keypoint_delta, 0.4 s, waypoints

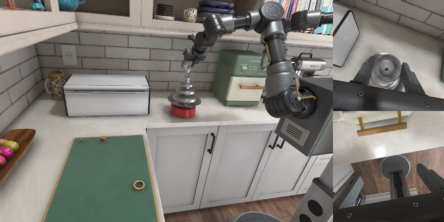R 626 195 1103, 0 100 0, 97 0 25, 110. L 140 232 1069, -23 75 63, 94 1 34, 52. Camera 532, 4 44 90, 100 -8 0

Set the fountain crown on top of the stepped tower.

R499500500 L507514502493500496511500504
